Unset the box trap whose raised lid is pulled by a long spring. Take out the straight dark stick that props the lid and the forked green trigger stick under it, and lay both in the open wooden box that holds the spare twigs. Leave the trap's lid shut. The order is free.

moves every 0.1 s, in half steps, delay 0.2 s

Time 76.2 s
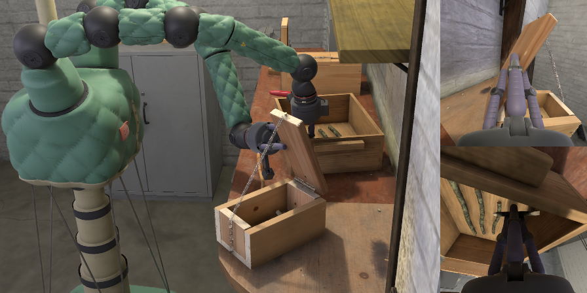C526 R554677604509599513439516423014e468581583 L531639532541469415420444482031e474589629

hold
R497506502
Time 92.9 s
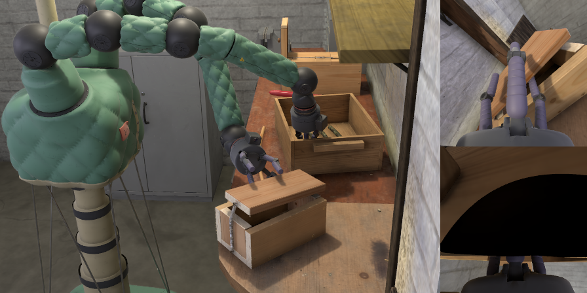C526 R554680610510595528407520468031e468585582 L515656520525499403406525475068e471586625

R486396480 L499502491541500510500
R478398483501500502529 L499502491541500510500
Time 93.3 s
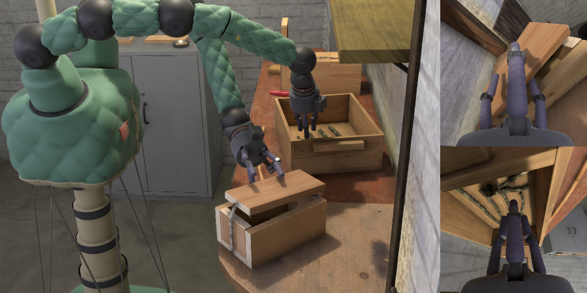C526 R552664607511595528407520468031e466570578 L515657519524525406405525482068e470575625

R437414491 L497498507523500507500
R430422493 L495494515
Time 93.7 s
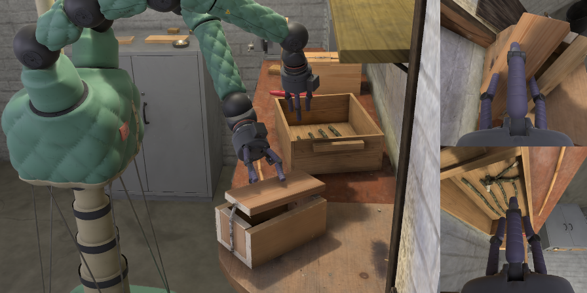C526 R545648604511595529407520468049e459553573 L516658518522545414403522487068e468568623

R478476502 L493494523
L492494526
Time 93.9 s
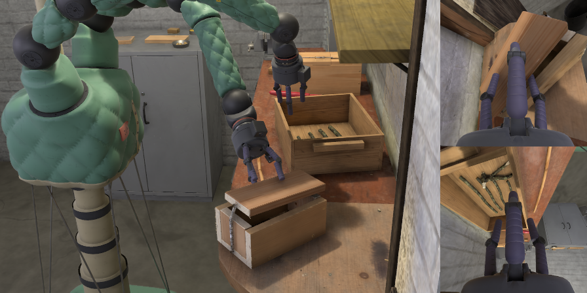C526 R539642603511595529407520469060e455545571 L515657519522547414403522487068e468566624

L491490536
R497496502 L485488549
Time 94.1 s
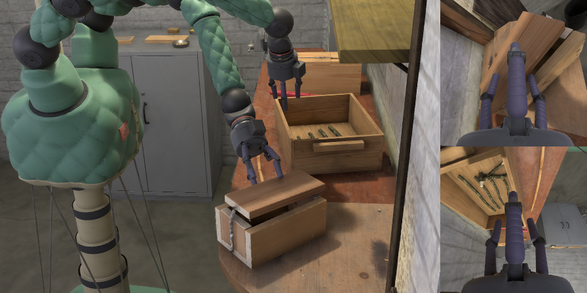C526 R537639603511595529407520468060e453542570 L515657521522547415403523487068e468565625

R497496502 L480484563
L479480571
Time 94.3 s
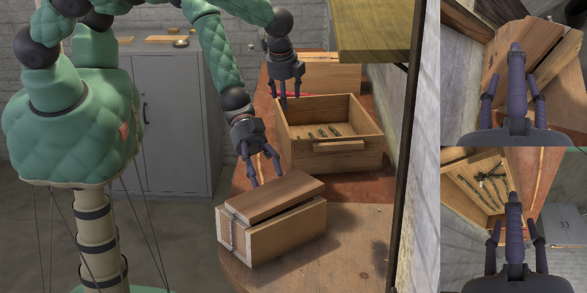C526 R537639603510595529407520468060e453542570 L514657523522547415403523487068e468564626

L481482565
L484486551
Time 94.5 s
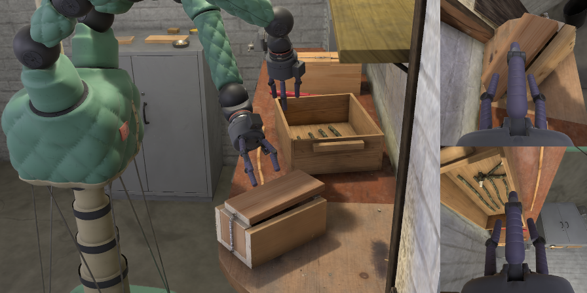C526 R537639603510595529407519468060e453542570 L513656528522547415403523487068e469561630

L490492529
hold
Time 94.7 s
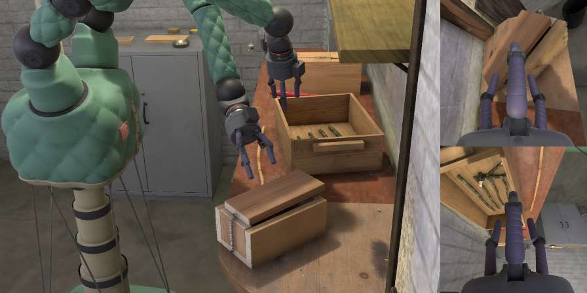C526 R537639603510595529407519468060e453542570 L512654534523547415404523487068e469557634

L497494502
hold
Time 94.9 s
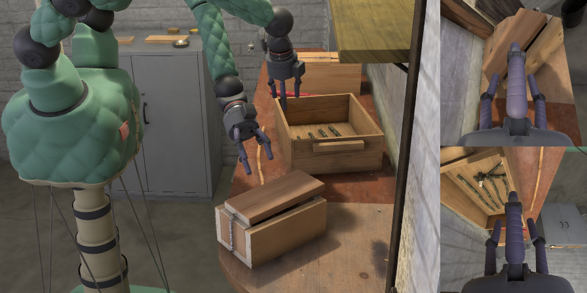C526 R537639603510595529407519468060e453542570 L511653538522547415403523487068e469555636

hold
hold
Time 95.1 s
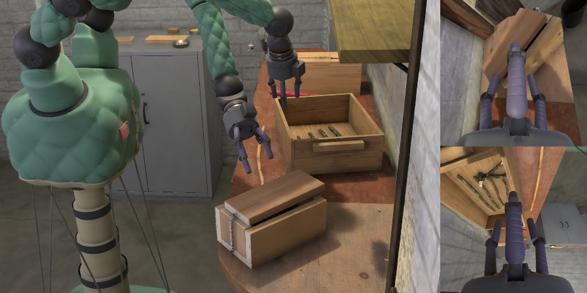C526 R537639603510595529407519468060e453542570 L511653538522547415403523487068e469555636

hold
L497498502
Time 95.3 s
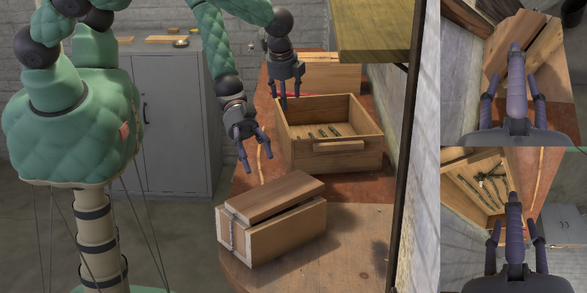C526 R537639603510595529407519468060e453542570 L510653538522547415403523487068e469555636

R499496503
hold
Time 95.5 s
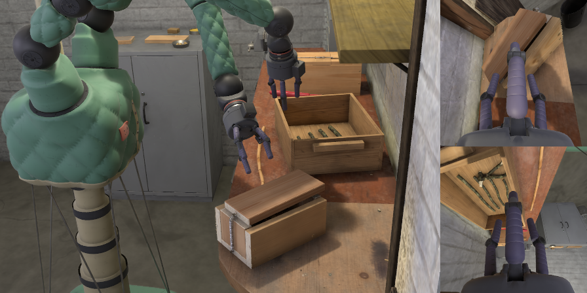C526 R537639603510595529407519468060e453542570 L510653538522547415403523487068e469555636

hold
hold
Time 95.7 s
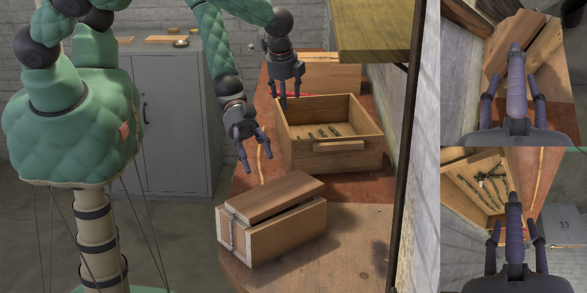C526 R537639603510595529407519468060e453542570 L510653538522547415403523488068e469555636

hold
hold
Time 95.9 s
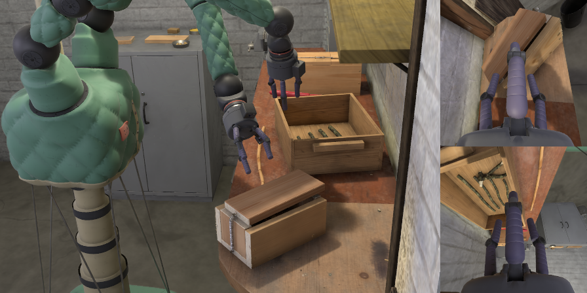C526 R537639603510595529407519468060e453542570 L510653538522547415403523488068e469555636

done
